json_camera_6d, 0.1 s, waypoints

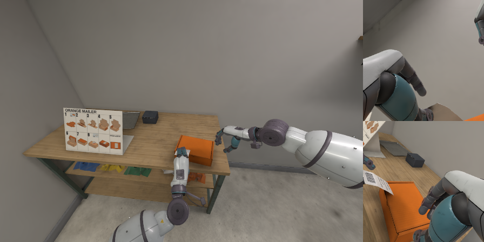R 221 135 661, -25 73 63, -53 -65 54, 32, tips 21 31 153, 30 84 154, 6 84 154. L 8 173 650, 2 -27 96, 7 96 27, 16, tips 21 -31 153, 23 -81 154, 8 -54 93. Base. Head 5 37. Camera 1534, 0 -80 -60
{"right": {"position": [0.221, 0.135, 0.661], "rotation": [-0.808, 0.197, -0.555, -0.531, -0.650, 0.544], "gripper": 0.032, "thumb": [0.021, 0.031, 0.153], "index": [0.030, 0.084, 0.154], "middle": [0.006, 0.084, 0.154]}, "left": {"position": [0.008, 0.173, 0.650], "rotation": [0.998, -0.059, -0.033, 0.065, 0.962, 0.266], "gripper": 0.016, "thumb": [0.021, -0.031, 0.153], "index": [0.023, -0.081, 0.154], "middle": [0.008, -0.054, 0.093]}, "base": [0.000, 0.000, 0.000], "head": [0.086, 0.644]}

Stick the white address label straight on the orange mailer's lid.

{"right": {"position": [0.221, 0.135, 0.661], "rotation": [-0.807, 0.206, -0.554, -0.536, -0.651, 0.538], "gripper": 0.032, "thumb": [0.021, 0.032, 0.153], "index": [0.030, 0.085, 0.155], "middle": [0.006, 0.084, 0.155]}, "left": {"position": [0.008, 0.173, 0.651], "rotation": [0.998, -0.059, -0.033, 0.065, 0.962, 0.266], "gripper": 0.015, "thumb": [0.021, -0.031, 0.153], "index": [0.023, -0.081, 0.154], "middle": [0.008, -0.054, 0.093]}, "base": [0.000, 0.000, 0.001], "head": [0.085, 0.644]}
